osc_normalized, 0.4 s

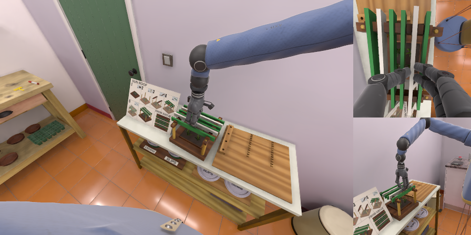R 628 181 213, 3 0 -100, -99 13 -3, 3, tips 0 -14 176, 15 12 178, -15 12 178. Base. Camera 130 36 747, 63 33 -71, 46 -89 0

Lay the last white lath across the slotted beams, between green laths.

[-0.001, 0.002, -0.057, 0.000, 0.000, 0.000, 1.00, 0.000, 0.000, 0.000, 0.000, 0.000, 0.000, 0.000, 0.000, 0.000, 0.000, 0.000, 0.000]
